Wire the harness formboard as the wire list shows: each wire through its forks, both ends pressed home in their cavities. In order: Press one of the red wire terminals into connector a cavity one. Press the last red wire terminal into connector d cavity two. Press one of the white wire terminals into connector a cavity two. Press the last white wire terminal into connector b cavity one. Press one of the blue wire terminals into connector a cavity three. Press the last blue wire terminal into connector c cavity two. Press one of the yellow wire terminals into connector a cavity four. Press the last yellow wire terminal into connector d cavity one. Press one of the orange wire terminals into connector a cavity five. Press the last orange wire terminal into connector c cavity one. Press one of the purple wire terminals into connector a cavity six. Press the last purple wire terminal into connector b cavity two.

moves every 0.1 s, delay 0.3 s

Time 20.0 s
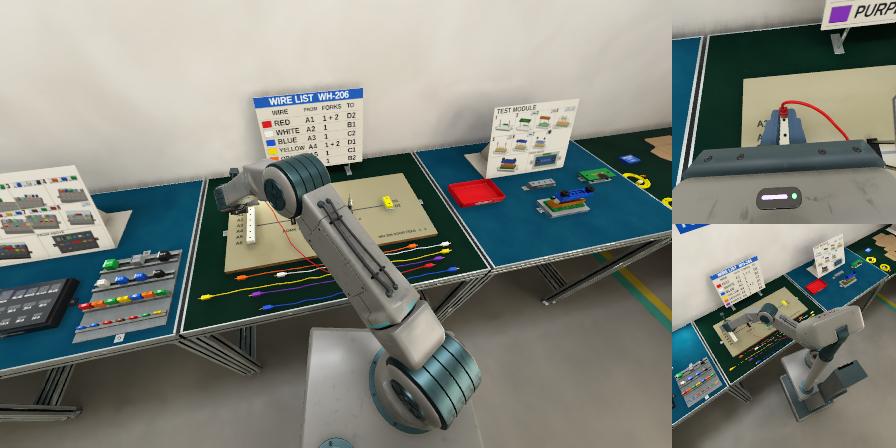C552 R415668408485574565598501522011e483575329

R500508499
R500506500
hold
hold
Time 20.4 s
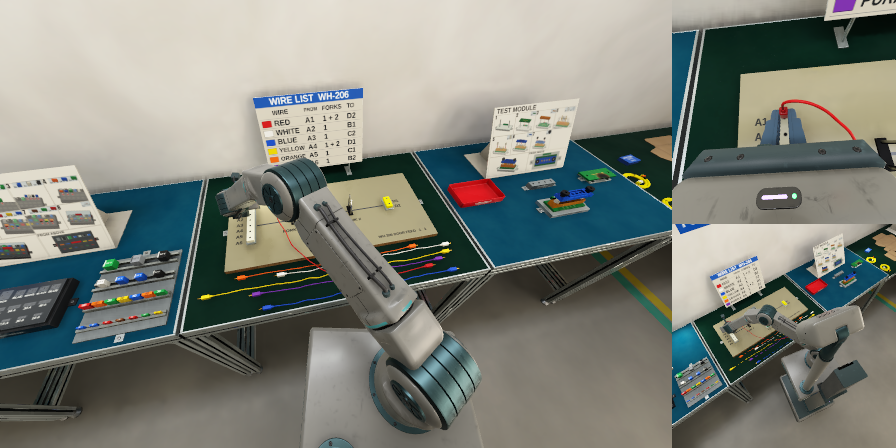C552 R414673408485574565598500522011e482578329

hold
R500507500
R500511500
R500513500
R500514500
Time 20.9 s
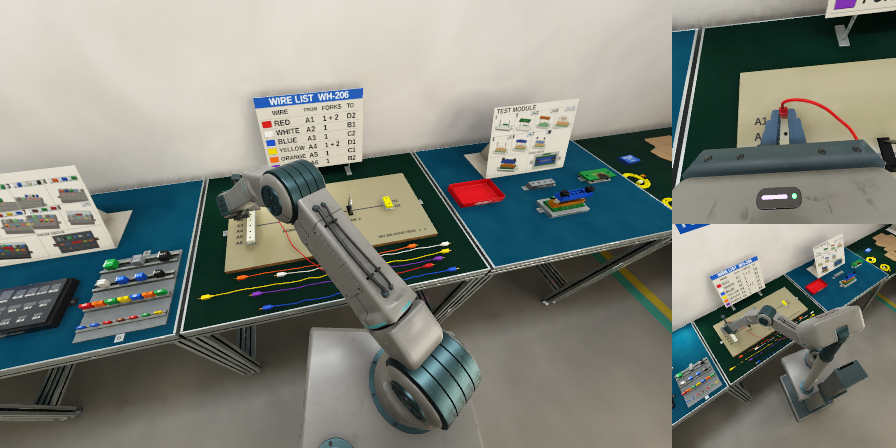C552 R414674408485574566598501522011e481578329

R500514501
hold
hold
R500504501
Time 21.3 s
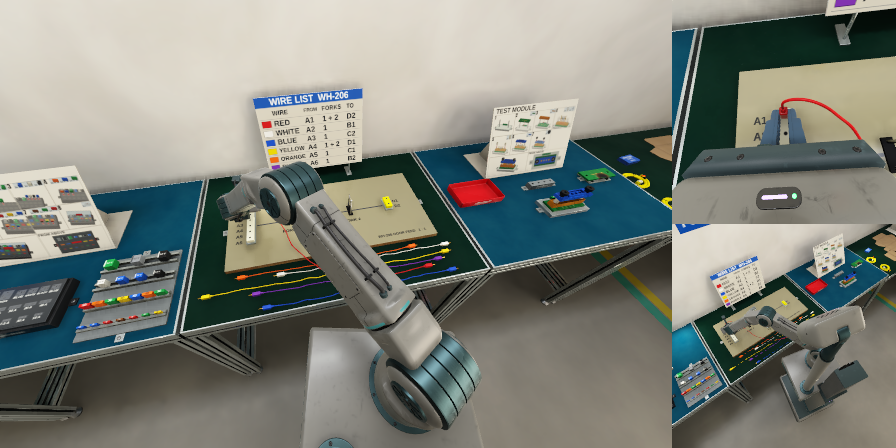C552 R414676408485573567598501521011e480580329

R500499500
R501498500
hold
hold
